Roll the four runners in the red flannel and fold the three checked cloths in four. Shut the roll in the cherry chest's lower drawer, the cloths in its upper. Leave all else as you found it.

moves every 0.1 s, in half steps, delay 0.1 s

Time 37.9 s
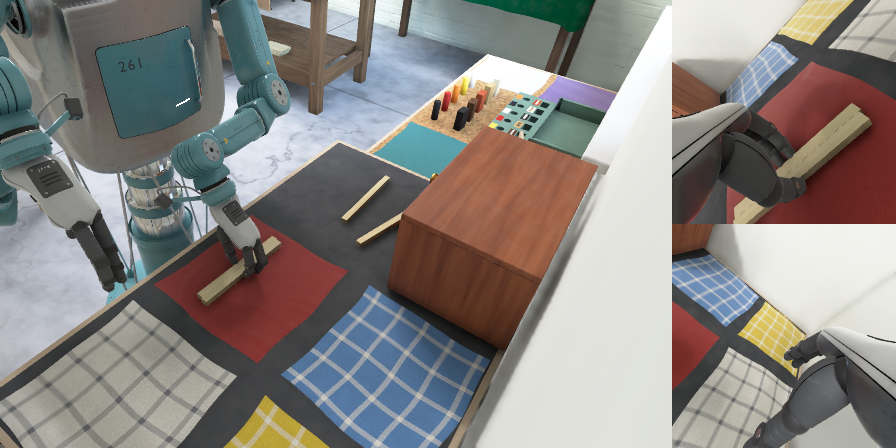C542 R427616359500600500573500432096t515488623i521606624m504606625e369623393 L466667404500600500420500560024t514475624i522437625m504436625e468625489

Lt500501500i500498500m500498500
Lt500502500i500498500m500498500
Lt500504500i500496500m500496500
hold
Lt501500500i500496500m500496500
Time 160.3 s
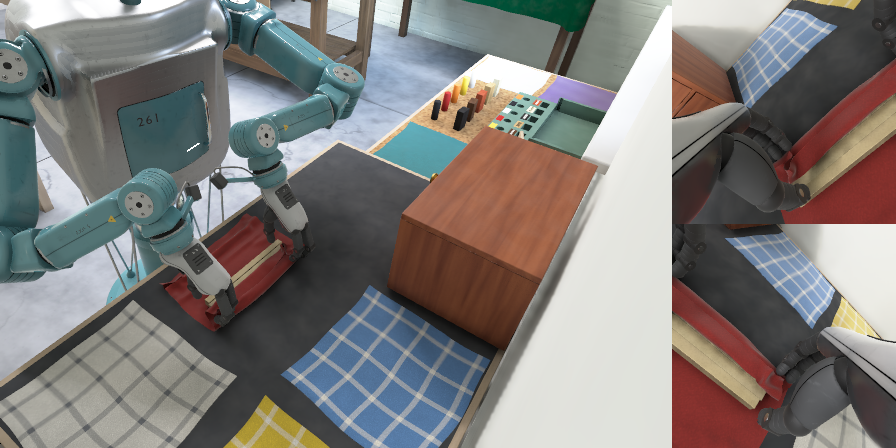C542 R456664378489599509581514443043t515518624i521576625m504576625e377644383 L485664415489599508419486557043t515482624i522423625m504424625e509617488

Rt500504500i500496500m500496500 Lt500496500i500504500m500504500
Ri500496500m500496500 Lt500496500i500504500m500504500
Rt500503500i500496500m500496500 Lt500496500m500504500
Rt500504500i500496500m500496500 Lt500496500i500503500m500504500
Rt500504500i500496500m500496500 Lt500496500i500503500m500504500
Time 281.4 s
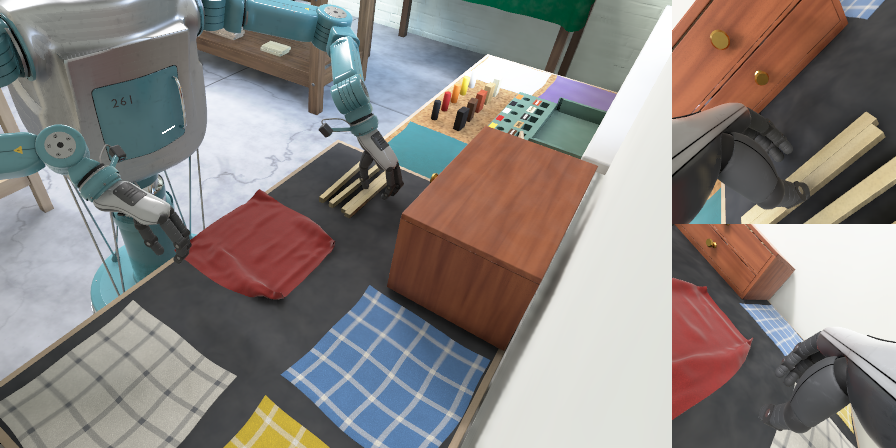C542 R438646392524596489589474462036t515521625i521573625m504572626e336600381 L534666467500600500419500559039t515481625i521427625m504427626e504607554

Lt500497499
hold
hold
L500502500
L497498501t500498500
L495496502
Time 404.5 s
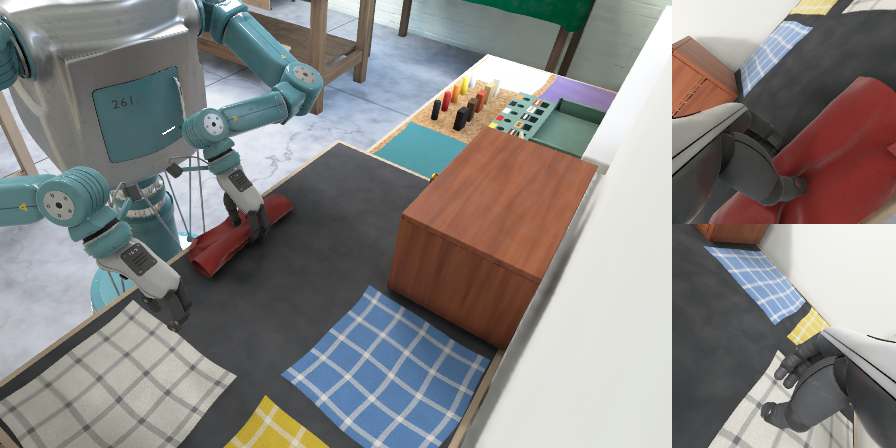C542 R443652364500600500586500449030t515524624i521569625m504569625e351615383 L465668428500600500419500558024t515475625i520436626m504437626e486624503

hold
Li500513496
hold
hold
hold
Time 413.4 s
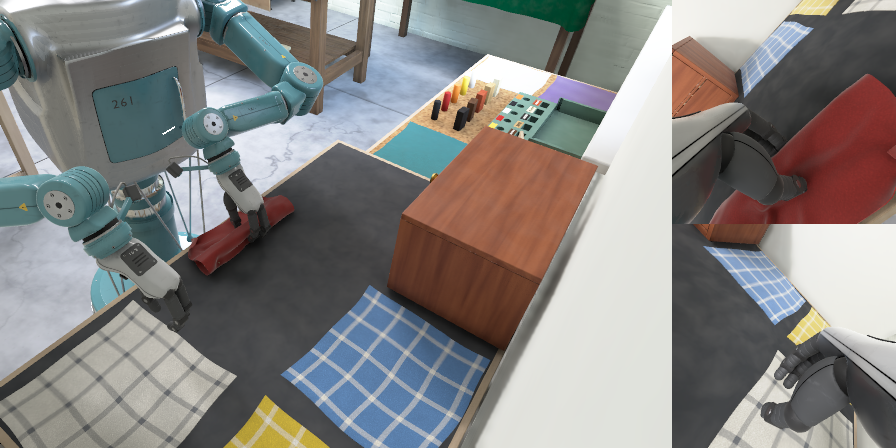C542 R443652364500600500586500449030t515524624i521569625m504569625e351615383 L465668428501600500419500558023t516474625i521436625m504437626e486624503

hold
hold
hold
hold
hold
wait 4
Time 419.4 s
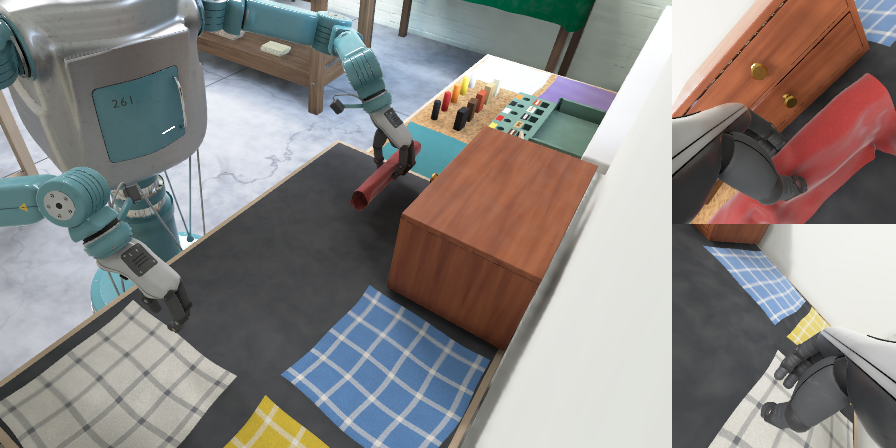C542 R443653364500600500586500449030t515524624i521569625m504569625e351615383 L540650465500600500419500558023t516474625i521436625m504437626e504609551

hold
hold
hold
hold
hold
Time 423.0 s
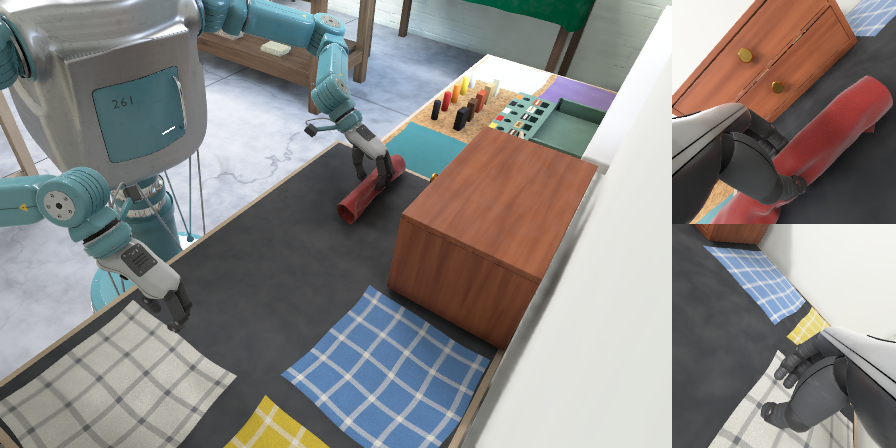C542 R443653363500600500586500449030t515524624i521569625m504569625e351615383 L532664471517598488420521557023t516474625i521436625m504437626e500616564

L487508508510500514500
L488508509510500514500
L491506507509500512500
L492506506507500511500
L495506502506500508500
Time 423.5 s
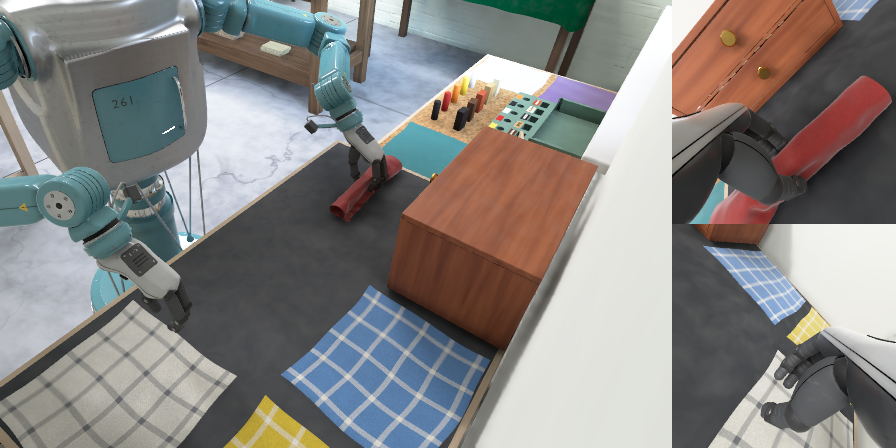C542 R443653364500600500586500449030t515524624i521569625m504569625e351615383 L528667474505600497419506558023t516474625i521436625m504437626e500615563

L497504501504500506500
hold
L500502500
hold
hold
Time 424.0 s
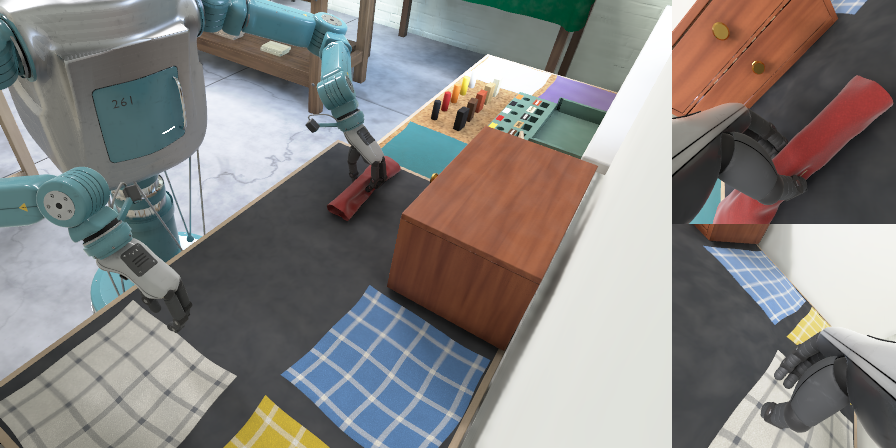C542 R443653364500600500586500449030t515524624i521569625m504569625e351615383 L527667474500600500419500558023t516474625i521436625m504437626e501615562

hold
hold
hold
hold
hold
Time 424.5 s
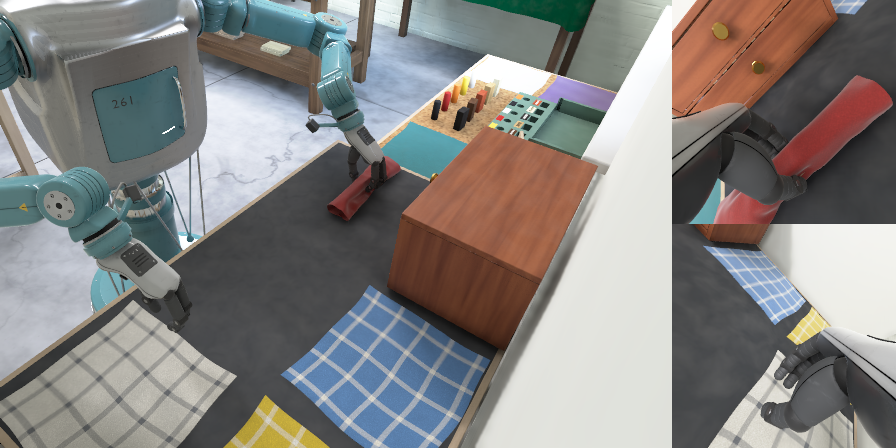C542 R443653364500600500586500449030t515524624i521569625m504569625e351615383 L527667474500600500419500558023t516474625i521436625m504437626e501615562

hold
hold
hold
hold
hold
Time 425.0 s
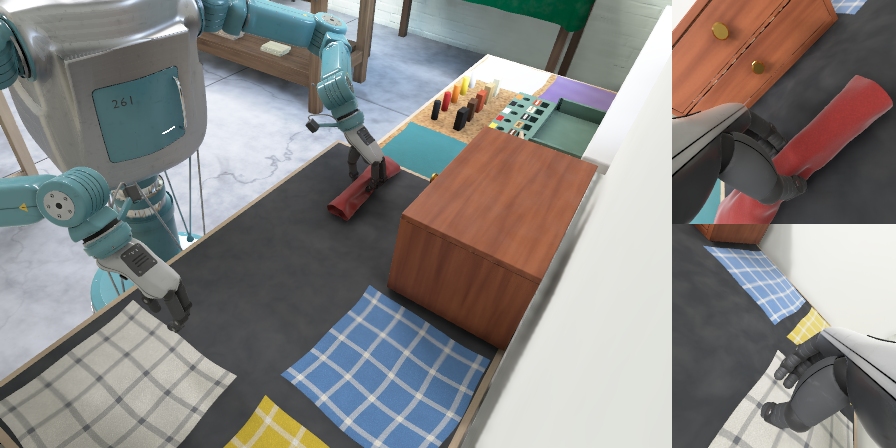C542 R443653364500600500586500449030t515524624i521569625m504569625e351615383 L527667474500600500419500558023t516474625i521436625m504437626e501615562

hold
hold
hold
hold
hold
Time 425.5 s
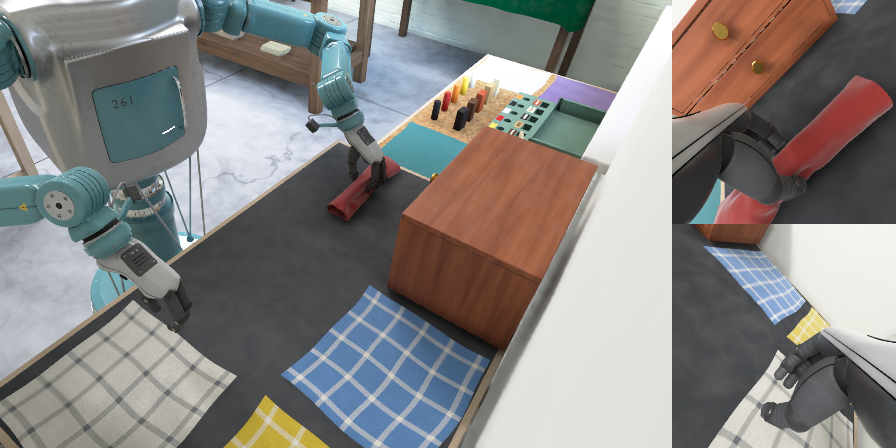C542 R443653364500600500586500449030t515524624i521569625m504569625e351615383 L527667474500600500419500558023t516474625i521436625m504437626e501615562

hold
hold
hold
hold
hold
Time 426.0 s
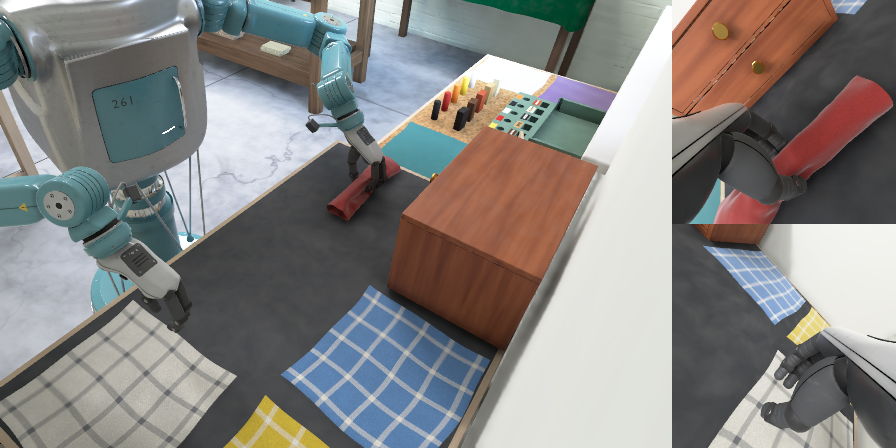C542 R443653364500600500586500449030t515524624i521569625m504569625e351615383 L527667474500600500419500558023t516474625i521436625m504437626e501615562

hold
hold
hold
hold
hold
hold
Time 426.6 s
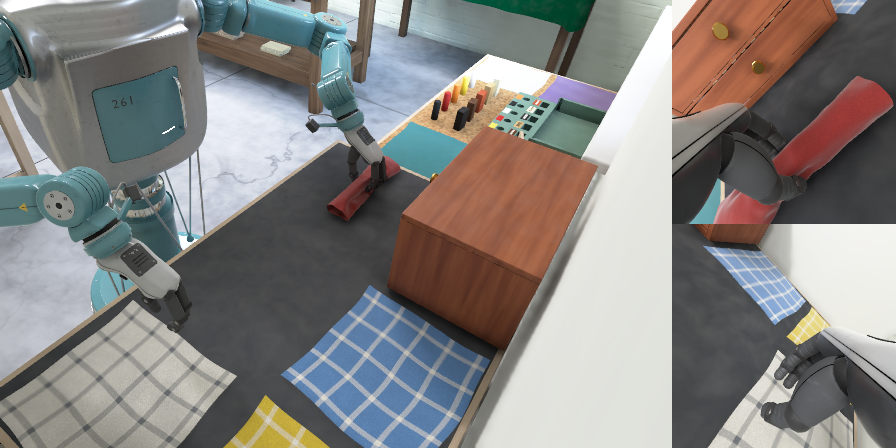C542 R443653364500600500586500449030t515524624i521569625m504569625e351615383 L527667474500600500419500558023t516474625i521436625m504437626e501615562

hold
hold
hold
hold
hold
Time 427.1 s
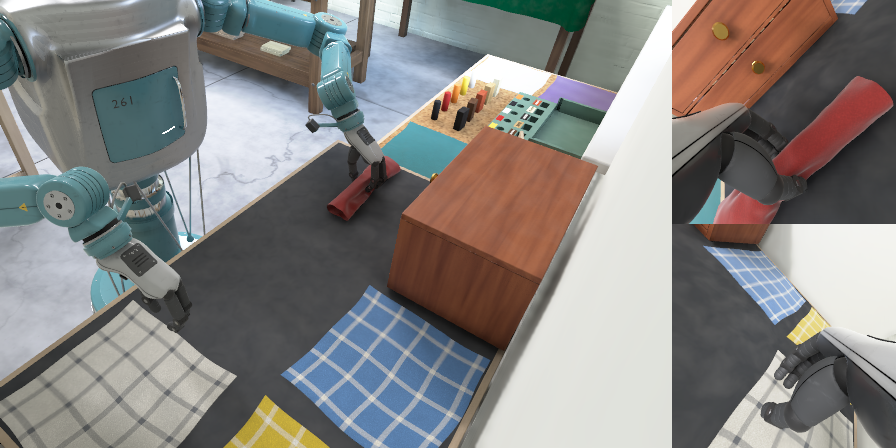C542 R443653364500600500586500449030t515524624i521569625m504569625e351615383 L527667474500600500419500558023t516474625i521436625m504437626e501615562

hold
hold
hold
hold
hold
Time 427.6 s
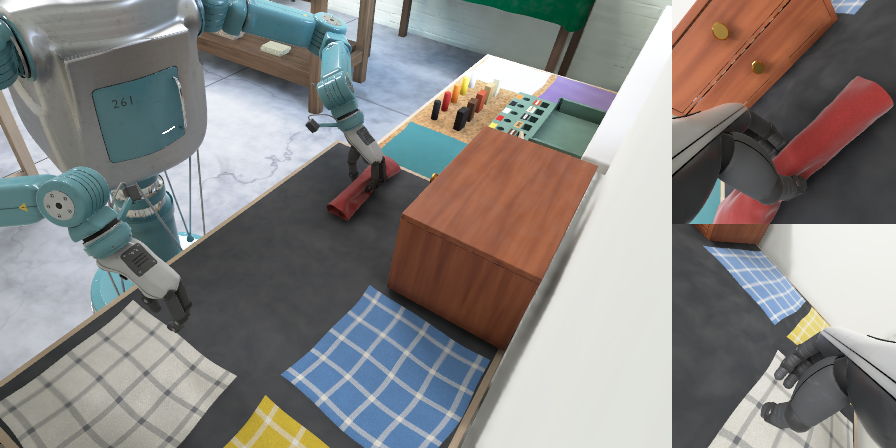C542 R443653364500600500586500449030t515524624i521569625m504569625e351615383 L527667474500600500419500558023t516474625i521436625m504437626e501615562

hold
hold
hold
hold
hold
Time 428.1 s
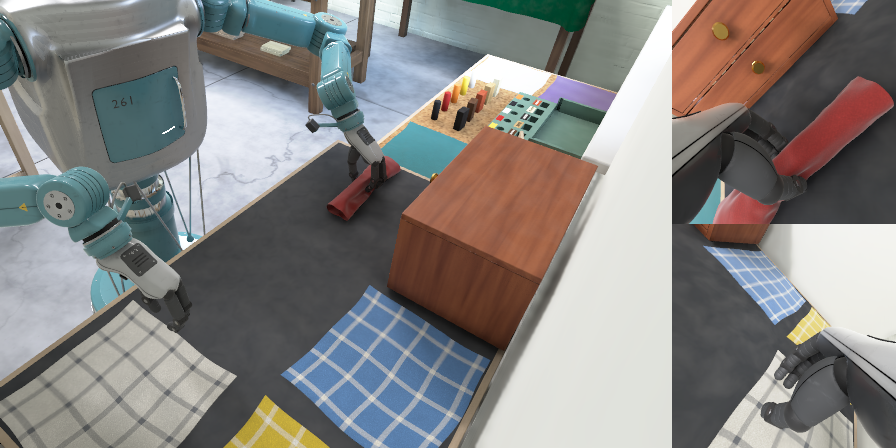C542 R443653364500600500586500449030t515524624i521569625m504569625e351615383 L527667474500600500419500558023t516474625i521436625m504437626e501615562

hold
hold
hold
hold
hold
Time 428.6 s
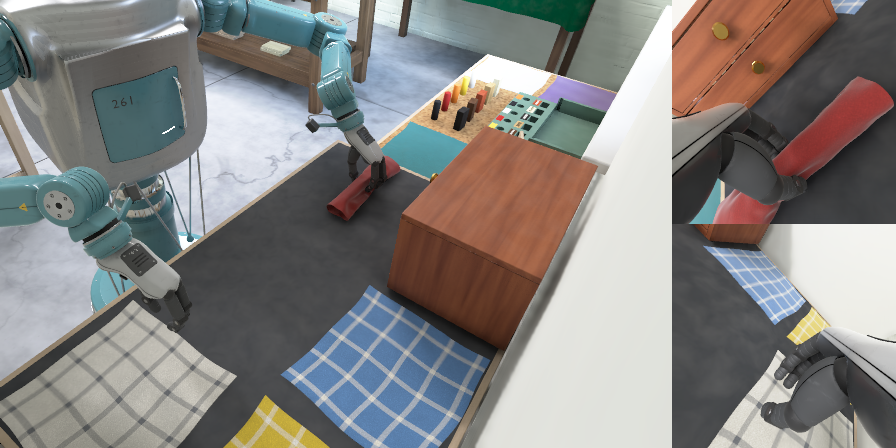C542 R443653364500600500586500449030t515524624i521569625m504569625e351615383 L527667474500600500419500558023t516474625i521436625m504437626e501615562

hold
hold
hold
hold
hold
hold
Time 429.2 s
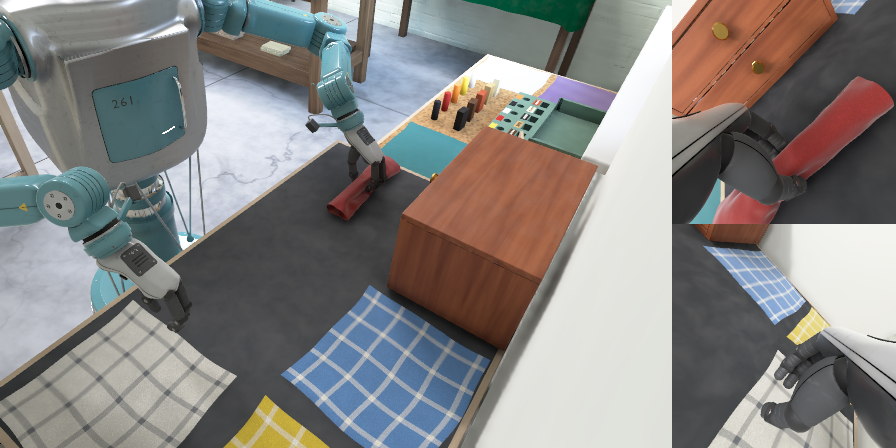C542 R443653364500600500586500449030t515524624i521569625m504569625e351615383 L527667474500600500419500558023t516474625i521436625m504437626e501615562

hold
hold
hold
hold
hold
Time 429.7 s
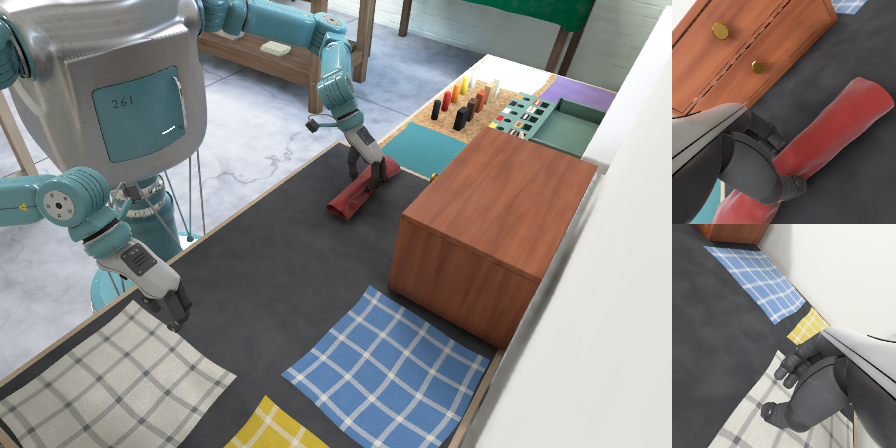C542 R443653364500600500586500449030t515524624i521569625m504569625e351615383 L527667474500600500419500558023t516474625i521436625m504437626e501615562

hold
hold
hold
hold
hold
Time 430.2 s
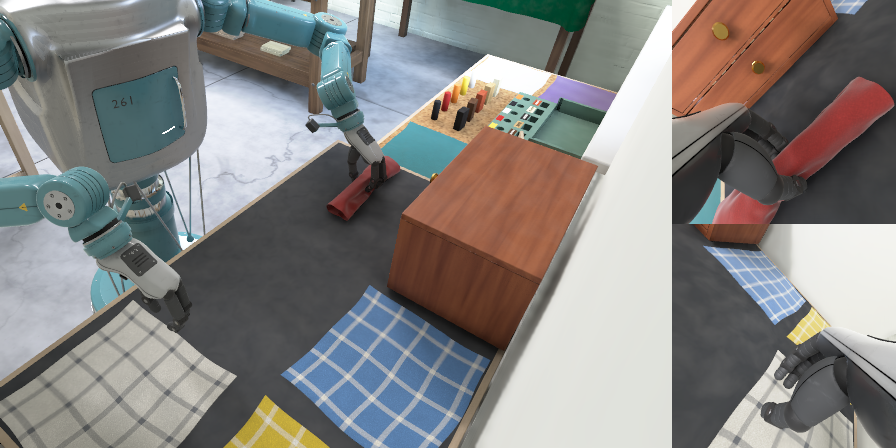C542 R443653364500600500586500449030t515524624i521569625m504569625e351615383 L527667474500600500419500558023t516474625i521436625m504437626e501615562

hold
hold
hold
hold
hold
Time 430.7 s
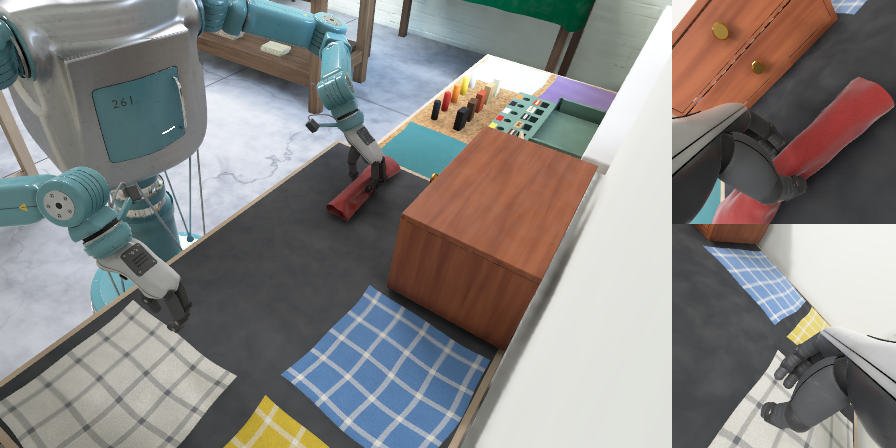C542 R443653364500600500586500449030t515524624i521569625m504569625e351615383 L527667474500600500419500558023t516474625i521436625m504437626e501615562

hold
hold
hold
hold
hold
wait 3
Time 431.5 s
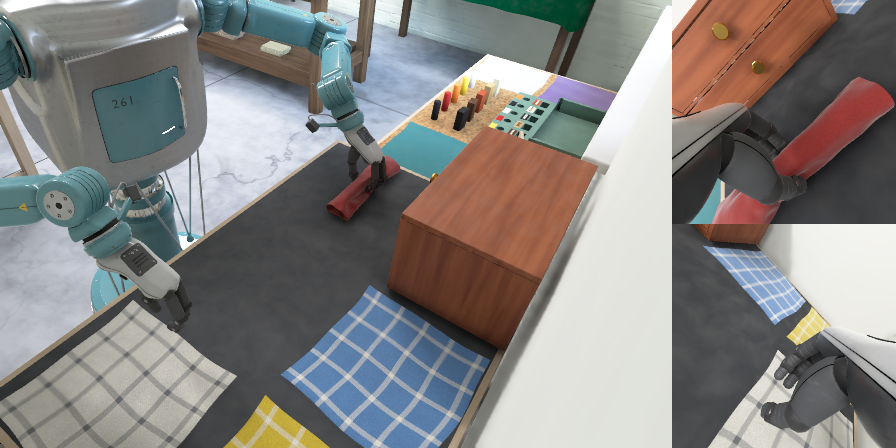C542 R443653364500600500586500449030t515524624i521569625m504569625e351615383 L527667474500600500419500558023t516474625i521436625m504437626e501615562

hold
hold
hold
hold
hold
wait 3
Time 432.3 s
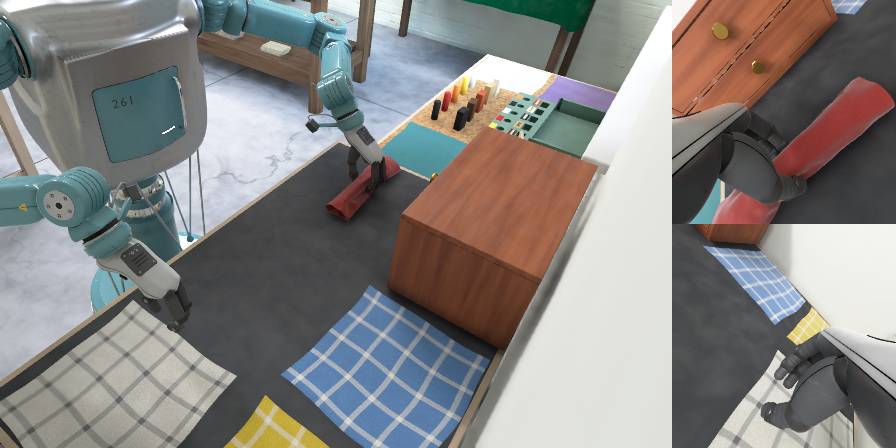C542 R443653364500600500586500449030t515524624i521569625m504569625e351615383 L527667474500600500419500558023t516474625i521436625m504437626e501615562

hold
hold
hold
hold
hold
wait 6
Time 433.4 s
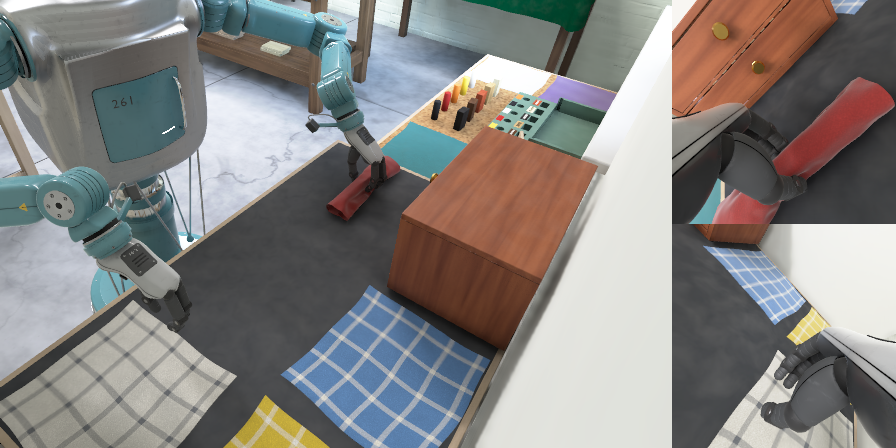C542 R443653364500600500586500449030t515524624i521569625m504569625e351615383 L527667474500600500419500558023t516474625i521436625m504437626e501615562

hold
hold
hold
hold
hold
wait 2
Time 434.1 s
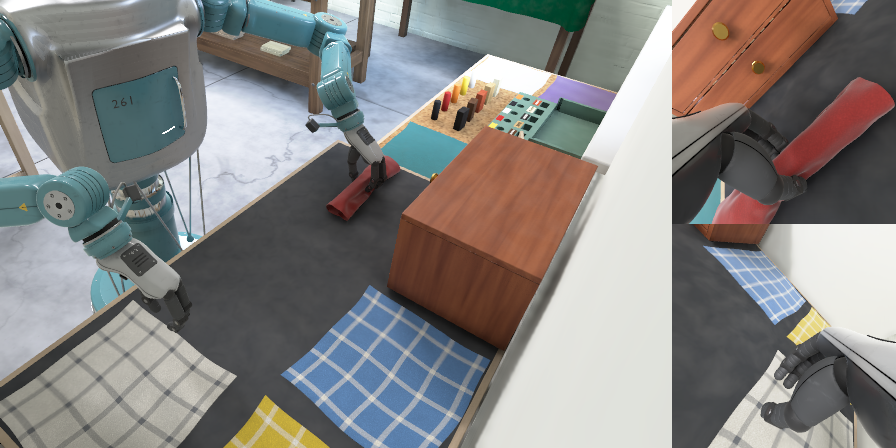C542 R443653364500600500586500449030t515524624i521569625m504569625e351615383 L527667474500600500419500558023t516474625i521436625m504437626e501615562

hold
hold
hold
hold
hold
hold
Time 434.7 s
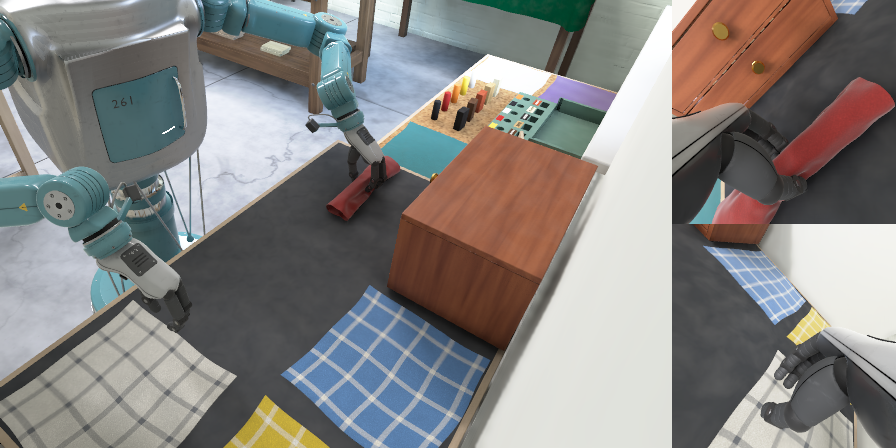C542 R443653364500600500586500449030t515524624i521569625m504569625e351615383 L527667474500600500419500558023t516474625i521436625m504437626e501615562

hold
hold
hold
hold
hold
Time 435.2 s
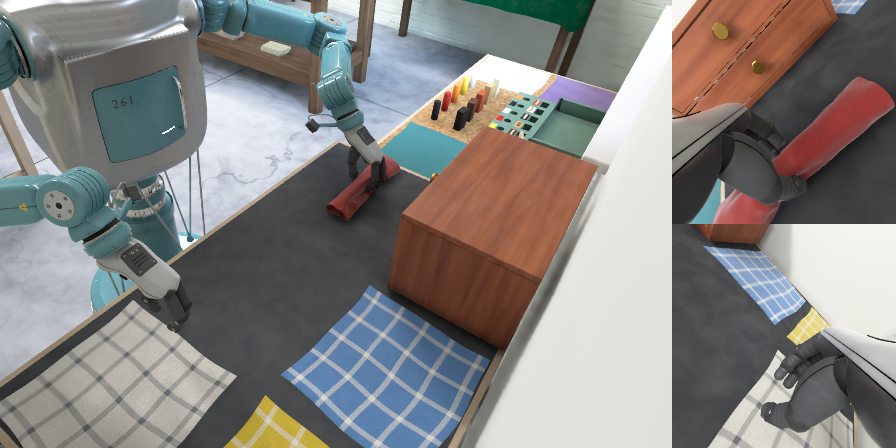C542 R443653364500600500586500449030t515524624i521569625m504569625e351615383 L527667474500600500419500558023t516474625i521436625m504437626e501615562

hold
hold
hold
hold
hold
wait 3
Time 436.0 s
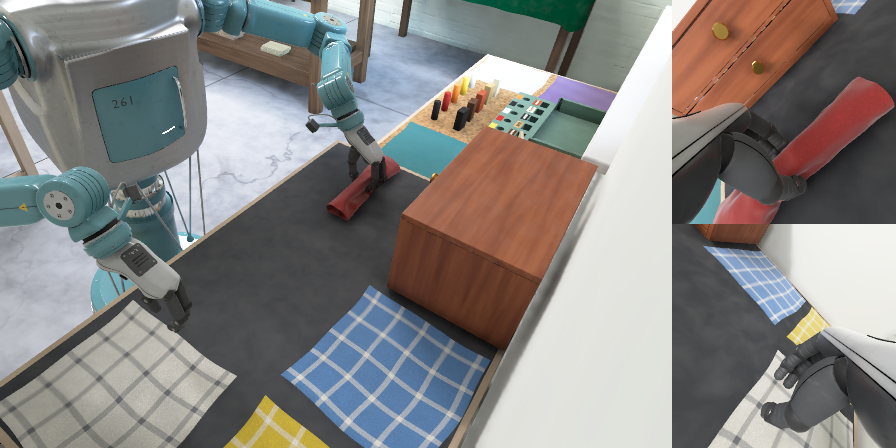C542 R443653364500600500586500449030t515524624i521569625m504569625e351615383 L527667474500600500419500558023t516474625i521436625m504437626e501615562

hold
hold
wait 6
Lt501485496i500506498m500503498
Lt500499498i500495499m500493499
Lt500508499i500488500m500488499
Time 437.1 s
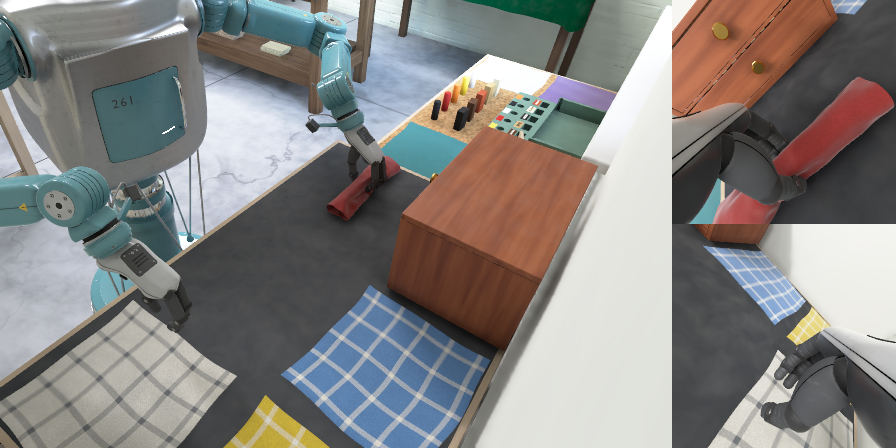C542 R443653364500600500586500449030t515524624i521569625m504569625e351615383 L527667474500600500419500558023t516474625i521435625m504436626e501615562

Lt499511500i500488500m500487500
Lm500492500
Lt500504500i500497500
hold
hold
